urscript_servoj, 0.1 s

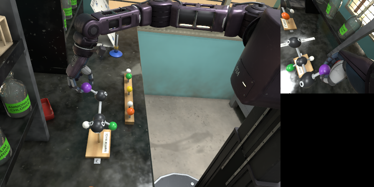R joints 81 21 -85 62 86 -71 8, 586 -57 243, -36 -11 -93, 76 53 -36, 27, tips 12 21 104, 20 60 105, 5 61 105, -9 36 47, -18 35 42. Torso joints 874. Base. Camera 439 491 727, -6 -75 -66, -99 -4 13
servoj([1.4092, 0.3724, -1.4865, 1.0868, 1.4934, -1.2374, 0.1477])
rq_move(170)
set_thumb([0.012, 0.021, 0.104])
set_index([0.020, 0.060, 0.105])
set_middle([0.005, 0.061, 0.105])
set_ring([-0.009, 0.036, 0.047])
set_little([-0.018, 0.035, 0.042])
set_torso([0.874])
set_base([0.000, 0.000, 0.0000])

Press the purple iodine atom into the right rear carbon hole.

servoj([1.4081, 0.3595, -1.4846, 1.0595, 1.4970, -1.2408, 0.1311])
rq_move(217)
set_thumb([0.013, 0.033, 0.101])
set_index([0.019, 0.052, 0.103])
set_middle([0.005, 0.054, 0.103])
set_ring([-0.009, 0.036, 0.046])
set_little([-0.018, 0.034, 0.043])
set_base([0.000, 0.000, 0.0003])
